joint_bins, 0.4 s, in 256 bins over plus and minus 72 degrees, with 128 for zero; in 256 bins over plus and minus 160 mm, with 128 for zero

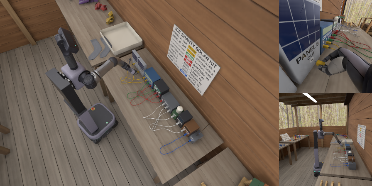R joints 94 -5 15 63 87 63 19, 615 -178 849, 66 -20 -72, -29 -96 0, 3, tips 14 28 104, 13 50 105, 6 38 52, -8 36 46. Torso joints 832. Base. Camera -228 -992 2340, 38 35 -86, 69 -72 1

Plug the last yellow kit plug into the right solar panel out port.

123 128 129 116 131 131 122 0 128 128 128 128 128 128 128 128 128 128 128 128 128 128 128 128
